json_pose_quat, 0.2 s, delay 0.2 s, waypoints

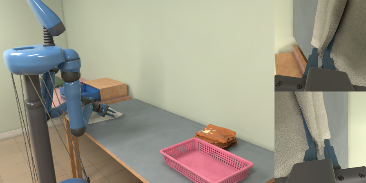R 464 33 36, 85 0 -53, 53 0 85, 20. L 464 268 37, 85 0 -53, -53 0 -85, 14. Base. Camera -452 -1856 759, 51 82 -25, 84 -54 -6
{"right": {"position": [0.464, 0.033, 0.036], "rotation": [0.344, 0.619, 0.618, 0.343], "gripper": 0.020}, "left": {"position": [0.464, 0.268, 0.037], "rotation": [0.346, -0.618, 0.617, -0.343], "gripper": 0.014}, "base": [0.000, 0.000, 0.000]}

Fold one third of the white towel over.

{"right": {"position": [0.462, 0.033, 0.038], "rotation": [0.344, 0.619, 0.617, 0.343], "gripper": 0.024}, "left": {"position": [0.461, 0.267, 0.040], "rotation": [0.342, -0.623, 0.616, -0.340], "gripper": 0.024}, "base": [0.000, -0.001, 0.000]}
